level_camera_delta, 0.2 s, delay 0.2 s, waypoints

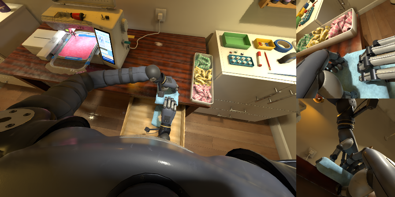R 114 584 251, 18 31 93, 6 -95 31, 36, tips 15 21 124, 21 71 126, 4 71 125, -13 72 122, -28 72 109. L 124 565 304, 0 100 0, -98 0 -19, 60, tips 15 -9 124, 21 -84 125, 4 -84 125, -13 -84 122, -28 -87 109. Base. Camera 802, 0 91 42, 100 0 0

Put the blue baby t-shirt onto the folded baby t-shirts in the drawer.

R500500500499500499485t500507500i500490500m500492500r500492500l500492500 L500500500500501500500t500500500i500500500m500500500r500500500l500501500 B500500500
